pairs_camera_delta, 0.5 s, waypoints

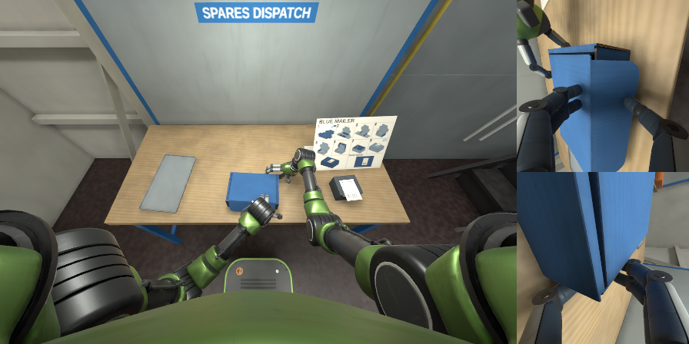R 62 11 956, -84 20 50, -52 -50 -69, 27, tips 0 -22 145, 12 22 147, -12 21 147. L 26 161 837, 10 -20 97, -10 97 21, 60, tips 0 39 145, 12 -37 147, -12 -37 147. Base. Head 0 58. Camera 1668, 0 -53 -85

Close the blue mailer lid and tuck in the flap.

R: position x=+0 y=+0 z=-1 rotation rx=+0.2 ry=-0.2 rz=-0.2 grip=+1 thumb thumb_x=+0 thumb_y=+0 thumb_z=+0 index index_x=+0 index_y=+0 index_z=+0 middle middle_x=+0 middle_y=+0 middle_z=+0 | L: position x=+0 y=+4 z=+0 rotation rx=-0.1 ry=+0.1 rz=+0.1 grip=-15 thumb thumb_x=+0 thumb_y=-6 thumb_z=-1 index index_x=+0 index_y=+7 index_z=-1 middle middle_x=+0 middle_y=+6 middle_z=-1 | base forward=+0 left=+0 turn_left=+0.0
